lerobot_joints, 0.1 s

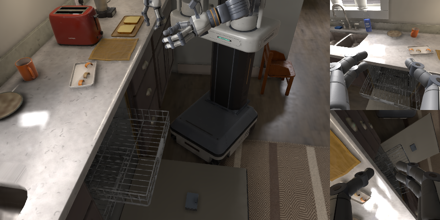R joints -11 118 18 -3 -113 -83, 446 -108 1123, 10 -3 -99, -5 100 -3, 39, tips 0 -28 145, 12 27 146, -12 27 146. L joints 24 108 119 64 -76 21, 677 211 1250, 68 -65 -33, -71 -70 -8, 68, tips 0 46 146, 12 -39 147, -12 -39 147. Torso joints 646. Camera 1281 789 1682, -51 -53 -68, -67 74 -7
{"right_j1.pos": -11.5, "right_j2.pos": 118.3, "right_j3.pos": 17.6, "right_j4.pos": -3.2, "right_j5.pos": -113.0, "right_j6.pos": -83.1, "right_grip.pos": 31, "right_thumb_x.pos": 0.0, "right_thumb_y.pos": -28.4, "right_thumb_z.pos": 145.1, "right_index_x.pos": 11.5, "right_index_y.pos": 27.5, "right_index_z.pos": 146.2, "right_middle_x.pos": -11.5, "right_middle_y.pos": 27.5, "right_middle_z.pos": 146.2, "left_j1.pos": 24.0, "left_j2.pos": 108.2, "left_j3.pos": 118.6, "left_j4.pos": 64.3, "left_j5.pos": -76.2, "left_j6.pos": 20.8, "left_grip.pos": 54, "left_thumb_x.pos": 0.0, "left_thumb_y.pos": 46.0, "left_thumb_z.pos": 145.8, "left_index_x.pos": 11.5, "left_index_y.pos": -39.1, "left_index_z.pos": 146.7, "left_middle_x.pos": -11.5, "left_middle_y.pos": -39.1, "left_middle_z.pos": 146.7, "t1.pos": 646.2}

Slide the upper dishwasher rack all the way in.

{"right_j1.pos": -11.5, "right_j2.pos": 118.1, "right_j3.pos": 18.2, "right_j4.pos": -3.2, "right_j5.pos": -112.8, "right_j6.pos": -83.0, "right_grip.pos": 31, "right_thumb_x.pos": 0.0, "right_thumb_y.pos": -28.7, "right_thumb_z.pos": 145.1, "right_index_x.pos": 11.5, "right_index_y.pos": 28.1, "right_index_z.pos": 146.1, "right_middle_x.pos": -11.5, "right_middle_y.pos": 28.1, "right_middle_z.pos": 146.1, "left_j1.pos": 24.0, "left_j2.pos": 108.0, "left_j3.pos": 118.7, "left_j4.pos": 64.3, "left_j5.pos": -76.1, "left_j6.pos": 20.7, "left_grip.pos": 48, "left_thumb_x.pos": 0.0, "left_thumb_y.pos": 42.1, "left_thumb_z.pos": 145.8, "left_index_x.pos": 11.5, "left_index_y.pos": -34.1, "left_index_z.pos": 146.7, "left_middle_x.pos": -11.5, "left_middle_y.pos": -34.1, "left_middle_z.pos": 146.7, "t1.pos": 646.2}
